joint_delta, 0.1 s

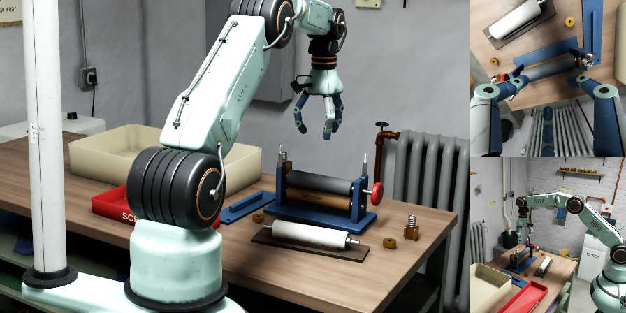R joints 3 43 56 0 78 -37, 633 -39 226, -1 -1 -100, 83 55 -2, 69, tips 0 -43 147, 37 21 146, -37 22 147. Torso joints 320. Base. Camera -835 -469 638, 87 39 -30, 41 -91 0

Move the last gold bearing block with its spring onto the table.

R453512471502514337500t500500500i499500500m500500500 B500500500
